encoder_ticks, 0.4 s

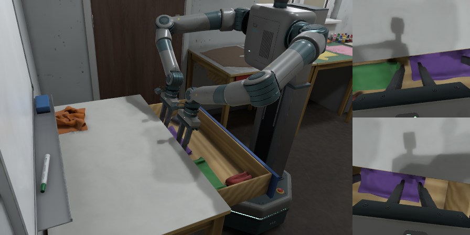R joints 85 23 -124 102 -118 56 93, 593 -107 719, 21 0 -98, -1 -100 0, 46. L joints 78 25 -112 101 59 -65 87, 592 98 720, 21 0 -98, 0 -100 0, 46. Torso joints 701. Base. Camera 1106 1020 1469, -40 -77 -49, -90 44 5
3020,2307,642,3205,704,2688,3105,46,2932,2336,777,3201,2716,1306,3043,46,701,0,0,2048

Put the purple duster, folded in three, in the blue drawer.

3083,2333,657,3312,707,2741,3156,46,2988,2363,792,3307,2725,1251,3094,46,702,0,0,2048
